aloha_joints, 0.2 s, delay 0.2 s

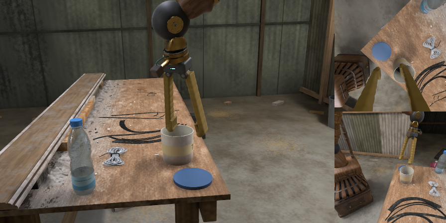R joints -44 30 96 -15 63 130, 659 521 148, 6 -25 -97, 98 20 1, 77. Camera 135 1207 462, 63 -72 -29, -76 -65 -3
[-0.771, 0.521, 1.675, -0.255, 1.097, 2.277, 0.55]

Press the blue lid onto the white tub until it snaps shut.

[-0.902, 0.610, 1.696, -0.457, 1.160, 2.385, 0.95]
